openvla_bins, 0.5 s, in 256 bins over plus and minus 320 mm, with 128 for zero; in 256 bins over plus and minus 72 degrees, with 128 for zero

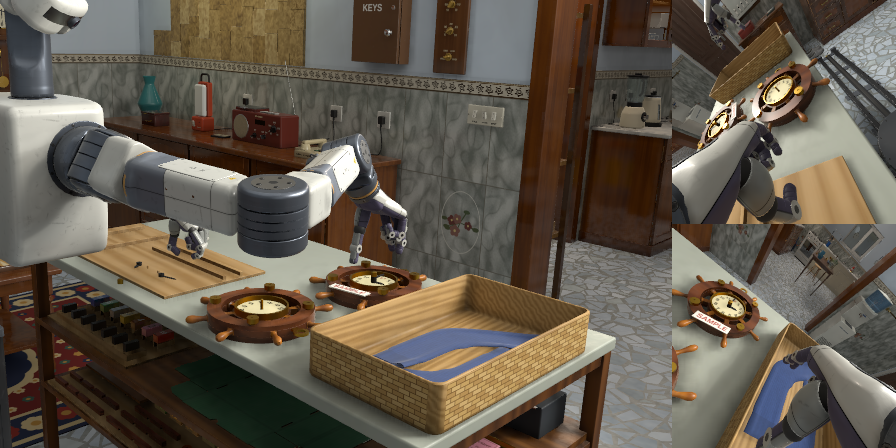R 76 54 1396, -3 97 25, 71 -15 69, 96, tips 15 -13 123, 24 106 124, 7 106 126, -9 40 66, -21 39 59. L -351 81 1715, -3 97 24, -83 -16 54, 26, tips 16 -17 108, 17 -72 108, 6 -44 75, -10 -40 66, -21 -39 60. Base. Camera 599, 3 -97 -25

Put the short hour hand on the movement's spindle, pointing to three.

128 128 128 128 128 128 255 128 128 128 128 128 128 128 128 128 128 128 128 128 128 128 92 118 164 129 105 122 45 128 127 128 128 130 128 128 128 128 128 128 128 128 128 128 128 128 128
